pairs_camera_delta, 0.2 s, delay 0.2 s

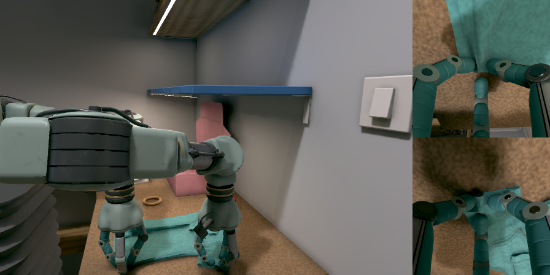R 29 275 580, 0 98 18, -55 -15 82, 19, tips 0 -17 146, 15 9 146, -15 9 146. L -183 276 571, -1 99 17, 73 -11 67, 19, tips 0 16 145, 15 -8 145, -17 -10 146. Base. Camera 385, 1 -99 -17

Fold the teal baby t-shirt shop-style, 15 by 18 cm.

R: position x=-1 y=+3 z=+0 rotation rx=-0.1 ry=+0.0 rz=+0.2 grip=-1 thumb thumb_x=+0 thumb_y=+1 thumb_z=-1 index index_x=-3 index_y=-1 index_z=-1 middle middle_x=+3 middle_y=-1 middle_z=-1 | L: position x=+0 y=+2 z=+1 rotation rx=+0.1 ry=+0.0 rz=+0.1 grip=-19 thumb thumb_x=+0 thumb_y=-9 thumb_z=-4 index index_x=-14 index_y=+9 index_z=-7 middle middle_x=+16 middle_y=+9 middle_z=-7 | base forward=+0 left=+0 turn_left=+0.0
